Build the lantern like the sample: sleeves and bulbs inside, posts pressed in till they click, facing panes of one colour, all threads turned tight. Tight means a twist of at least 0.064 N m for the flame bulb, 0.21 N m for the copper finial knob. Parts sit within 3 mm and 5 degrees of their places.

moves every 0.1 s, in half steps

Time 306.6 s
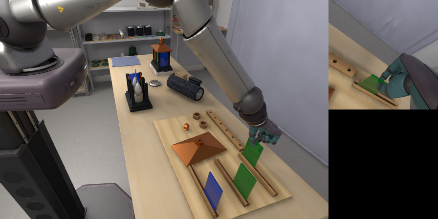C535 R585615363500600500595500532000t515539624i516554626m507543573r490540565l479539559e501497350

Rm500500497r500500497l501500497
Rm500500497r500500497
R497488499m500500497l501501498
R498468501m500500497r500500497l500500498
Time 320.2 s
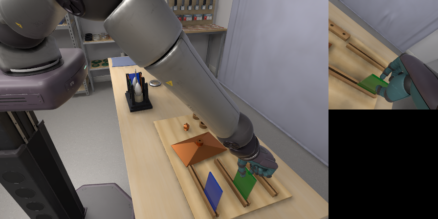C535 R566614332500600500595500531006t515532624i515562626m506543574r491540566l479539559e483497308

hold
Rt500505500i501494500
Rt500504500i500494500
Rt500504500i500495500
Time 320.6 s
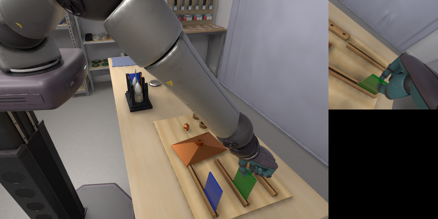C535 R566614332500600500595500531000t515537624i516556626m506543574r491540566l479539559e483497308

Rt500504500i501494499
Rt500502499i501496499
Rt500507497i501493497m500500498r500500498l500501498
Ri501492497m500500497r500500497l501500497
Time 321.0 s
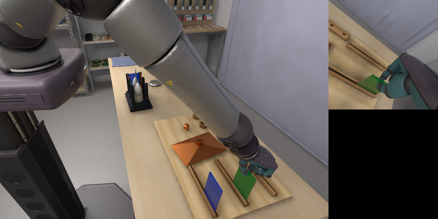C535 R566614332500600500595500531000t515538624i517554626m506543574r491540565l479539559e483497308

Rt501509497m500500497l501500497
R498498501t501508498m500500497r500500497l501500498
Rm500500497r500500497l500500498
Rm500500497l500500498
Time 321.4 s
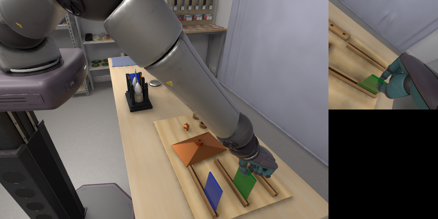C535 R566614332500600500595500531000t515539624i516554626m506544569r491540562l479539555e483497308

Rm500500497r499500497l500501498
hold
R498488501m500500497r500501498l500501499
R498468501
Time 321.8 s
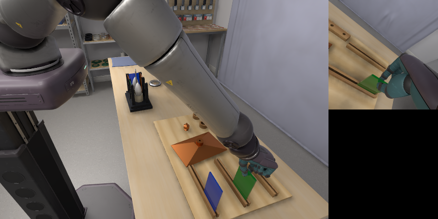C535 R566614332500600500595500531000t515539624i516554626m506544566r490540559l479540553e483496308

R493438509m500501498r500501499l500501499
R484408522
R470400547
R450414575r500501499
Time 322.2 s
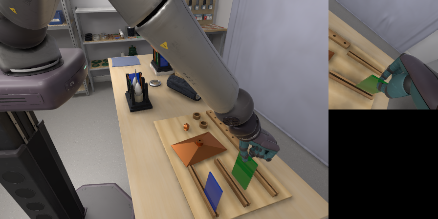C535 R563600336500600500595500531000t515539624i516554626m506545564r490541558l478541552e480484311

R435436599502500499500
R424456611
R422464616
R420468619500502500500
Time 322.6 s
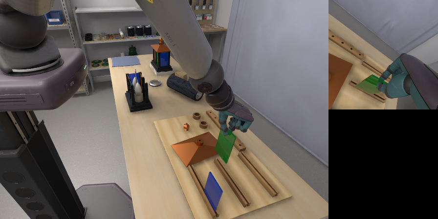C535 R551592355501600500595499531000t515539624i516554626m506545564r490542557l478541552e479470322

R420470619e497436594
R420470619e494442597
R420470617e490446599
R422470616500502500500
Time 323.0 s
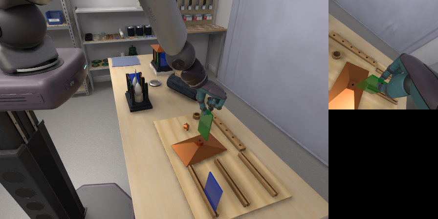C535 R540588372501600500595499530000t515539624i516554626m506545564r490542557l478541552e478459338

R422470616
R422470616
R420470617501500497500
R420468617
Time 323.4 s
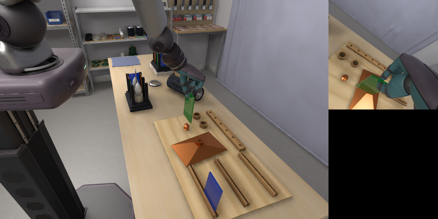C535 R525582395502600501596498529000t515539624i516554626m506545564r490542557l478541552e474451357

R420470617
R422468616500502500500
R422470616
R420470617500502500500e436478590
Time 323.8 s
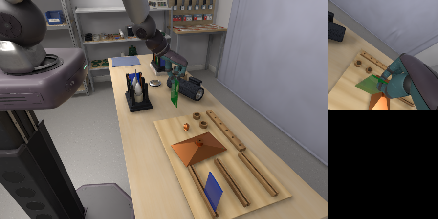C535 R512577415502600501596498528000t515539624i516554626m506545564r490542557l478541552e465446375

R420470617e438484579
R422468616
R422468616500502500500
R420468617
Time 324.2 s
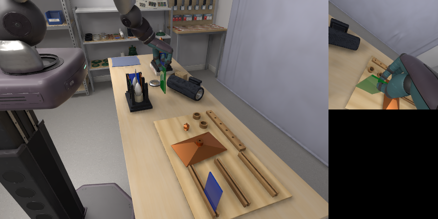C535 R499572435503600500596497528000t515539624i516554626m506545564r490542557l478541552e454443387

R418470617502502499500
R419472615
R419474615
R420476617
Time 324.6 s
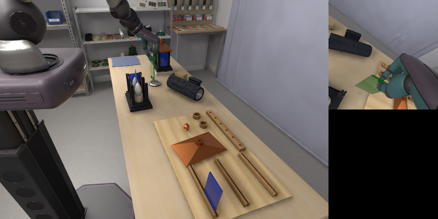C535 R486568455503600501596497527000t515539624i516554626m506545564r490542557l478541552e448444395

R425494608500502500500
R435526592
R451550566
R471556540
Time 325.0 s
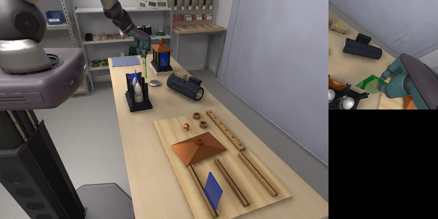C535 R476572470503600500597497526000t515539624i516554626m506545564r490542557l478541552e448449405

R487542517
R497524503
hold
hold
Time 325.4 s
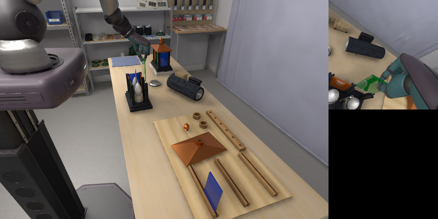C535 R475577472503600501596497526000t515539624i516554626m506545564r490542557l478541552e449453410

hold
hold
hold
R497498497
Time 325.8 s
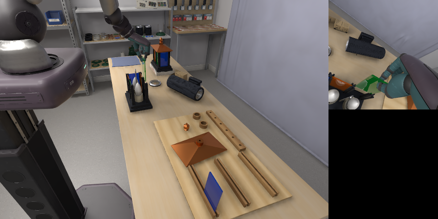C535 R475577472503600501596497526000t515539624i516554626m506545564r490542557l478541552e449453410

R498498494
hold
hold
hold
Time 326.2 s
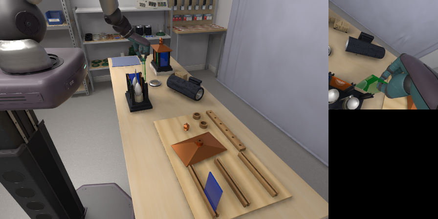C535 R475577471503600501596497526000t515539624i516554626m506545564r490542557l478541552e449453410

hold
R499500496
R497504497501498497500
R497510497
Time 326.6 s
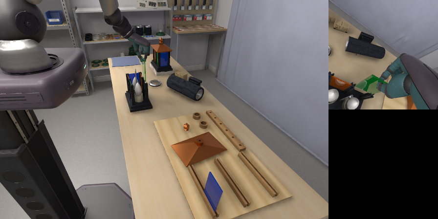C535 R475577471504600501596496527000t515539624i516554626m506545564r490542557l478541552e449453410

R497512499
R499512498
R499512498
R499510496
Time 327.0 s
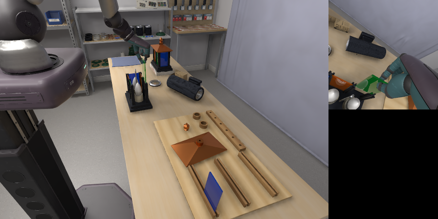C535 R475579471504600501596495527000t515539624i516554626m506545564r490542557l478541552e449455412

hold
hold
Rt502508498
hold
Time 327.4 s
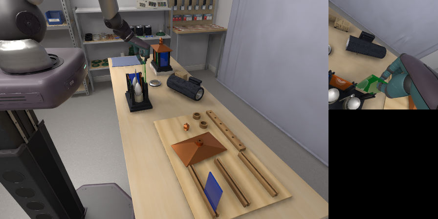C535 R475580471504600501596495527000t515539625i516554626m506545564r490542557l478541552e449455413

hold
R499518498
R499540498
R497566499
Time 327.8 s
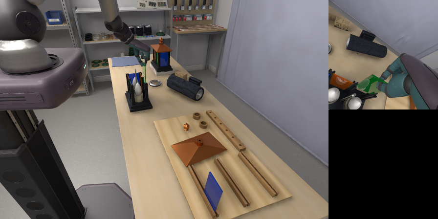C535 R475584471504600501596496527000t515539625i516554626m506545564r490542557l478541552e450457414

R497580499
R497588499
R499590496
R499578498
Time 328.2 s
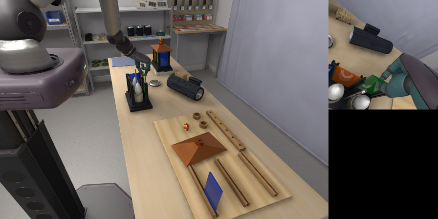C535 R475599471504600501596496527000t515539625i516554626m506545564r490542557l478541552e452467422

R499564496
R499546498
R499532498
R499518498
